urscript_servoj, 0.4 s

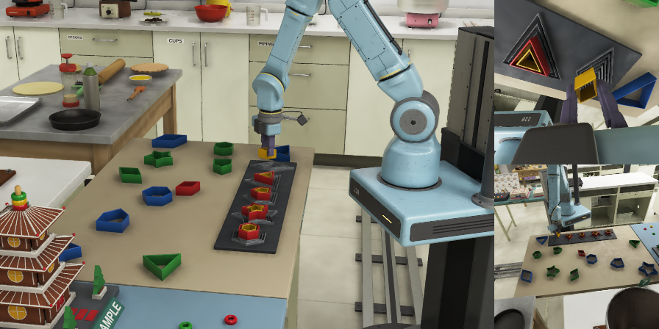R joints 32 30 -5 129 2 25 -60, 370 -231 876, 0 1 -100, 17 -99 0, 27. Torso joints 511. Base. Camera 919 1495 1527, -25 -90 -36, -96 27 0
servoj([0.5641, 0.5193, -0.0942, 2.2531, 0.0298, 0.4357, -1.0551])
rq_move(160)
set_torso([0.511])
set_base([0.000, 0.000, 0.0000])

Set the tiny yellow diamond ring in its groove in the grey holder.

servoj([0.6520, 0.5372, -0.0848, 2.2658, 0.0323, 0.3997, -1.1082])
rq_move(177)
set_base([0.000, 0.000, -0.0004])
